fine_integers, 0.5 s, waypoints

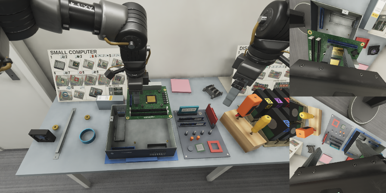R 430 -309 334, 0 0 -100, -64 77 0, 110. L 514 9 236, 0 0 -100, 100 0 0, 31. Base. Head -3 47. Camera 131 -4 651, 68 -4 -73, -5 -100 0
43030,-30872,33356,-10724,29512,-25,11000,51409,864,23593,-22234,-22156,33,3142,0,0,0,-513,8195

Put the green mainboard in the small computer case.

42967,-30925,33366,-10721,29507,-24,11000,51357,439,8390,-22264,-22195,60,0,0,0,4,-485,8210
